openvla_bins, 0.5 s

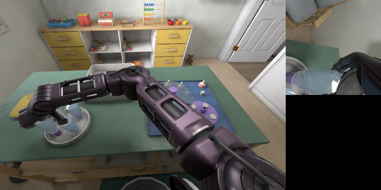R -409 103 458, -33 23 91, -80 44 -40, 44, tips 12 12 105, 18 68 106, 3 68 106, -10 64 102, -23 64 92. Base. Head -24 47. Camera 545, 0 -68 -73

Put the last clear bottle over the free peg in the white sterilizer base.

128 147 148 127 129 129 93 128 128 128 128 128 128 128 128 128 128 128 128 128 128 128 128 128 128 128 128
